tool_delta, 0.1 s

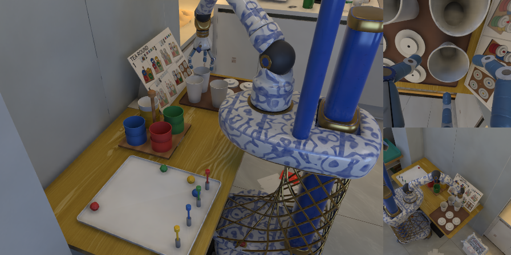R 44 680 1430, 0 100 0, -73 0 68, 98, tips 0 -57 146, 49 28 147, -49 28 146. Base. Camera 1558, -1 60 80, 100 1 0

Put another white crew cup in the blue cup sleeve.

R504501508500500500502t500500500i500500500m500500500 B500500500
